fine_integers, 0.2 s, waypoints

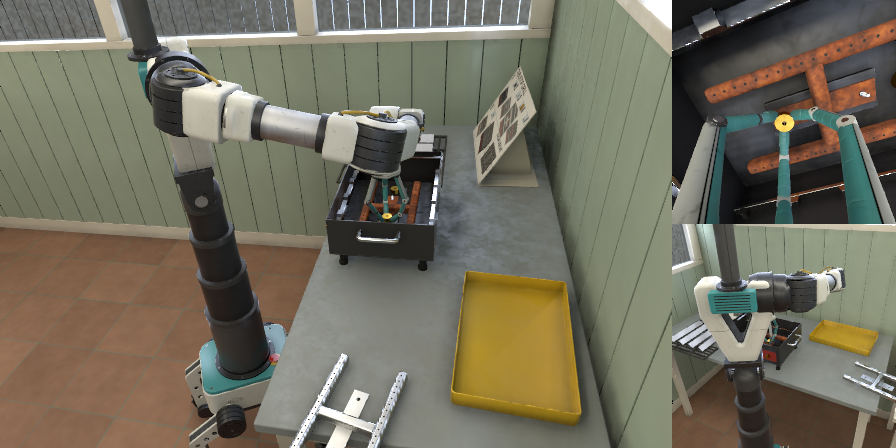R 487 -75 87, 0 0 -100, 98 21 0, 21, tips 0 -16 199, 15 8 199, -15 9 199. Base. Camera 73 -1204 908, 19 80 -57, 95 -28 -9
48732,-7462,8692,19730,24430,2,2074,0,-1619,19851,1504,803,19885,-1467,872,19862,0,0,0

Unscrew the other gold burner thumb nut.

48786,-7423,8778,15790,27159,12,676,0,-1119,19751,904,403,19685,-867,572,19662,2,-10,0
